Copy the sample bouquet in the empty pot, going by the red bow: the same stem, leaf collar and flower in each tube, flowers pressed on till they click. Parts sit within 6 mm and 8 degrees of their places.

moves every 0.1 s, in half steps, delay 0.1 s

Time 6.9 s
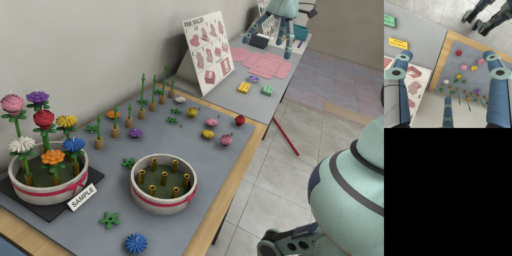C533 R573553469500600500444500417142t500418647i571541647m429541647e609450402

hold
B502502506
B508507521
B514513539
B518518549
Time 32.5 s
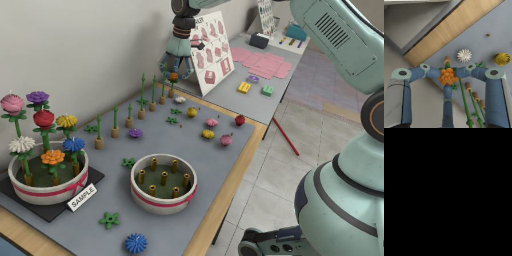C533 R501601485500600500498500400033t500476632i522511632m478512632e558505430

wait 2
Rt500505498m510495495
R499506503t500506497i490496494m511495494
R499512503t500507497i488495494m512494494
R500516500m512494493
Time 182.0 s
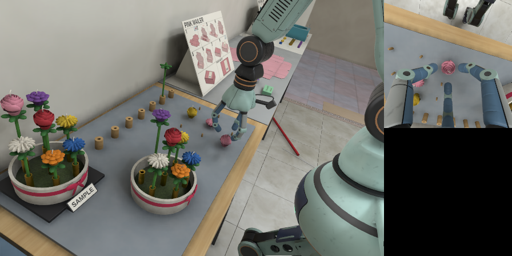C533 R549611420500600500438500422047t500468647i527516647m473516647e577469400

R499538498
R499532498
R500524500t500506500i496498500m505497500
R500516500
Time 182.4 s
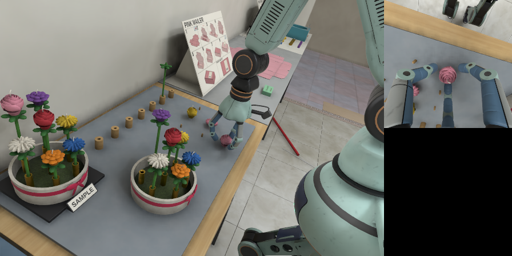C533 R549618420500600500438500421045t500469647i527516646m474515647e571474403

Ri496498500m505497500
R500502500t500506500i496497500m505497500
Rt500506500i496497500m505497500
Ri496497500m505497500
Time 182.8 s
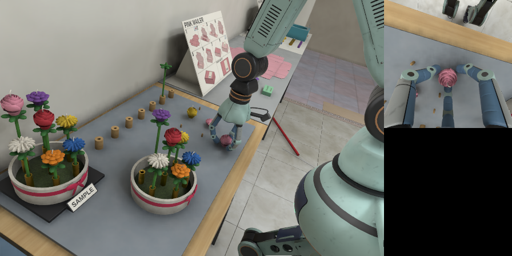C533 R549619420500600500438500422031t500477647i522512647m480512647e571474404

Rt500506500i496498500m505497500
Rt500506500i496498500m505497500
Rt500501499i496498500m501499499
Rt500502499i499499500m503498499
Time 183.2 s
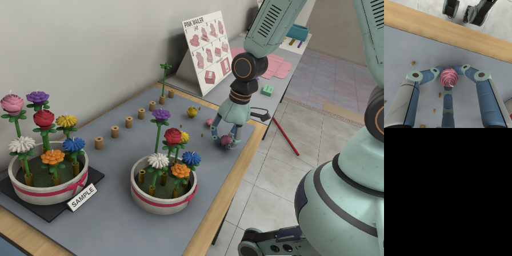C533 R549619420500600500438500422023t500482647i518511647m483510648e571474404

Rt500505498i495497498m507496497
Rt500508497i493496496m509495496
hold
R500498500
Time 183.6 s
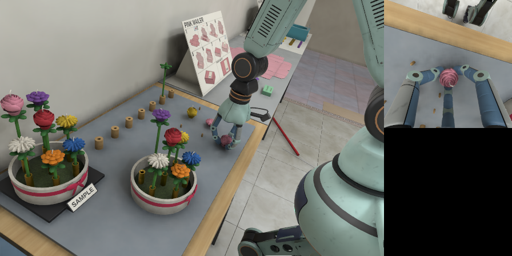C533 R549619420500600500438500422021t500483647i517510646m485510647e571474404

R500486500
R500472500
R500466500
R498464501
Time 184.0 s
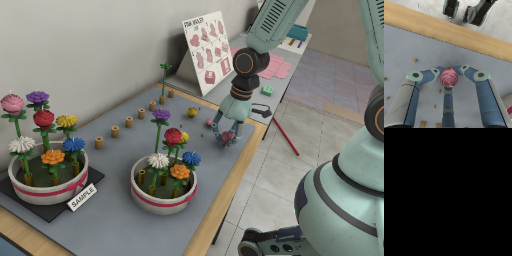C533 R549614420500600500438500422021t500483646i517510646m485510647e575471401

R487456509
R475446522
R457442539
R441440552m507494497
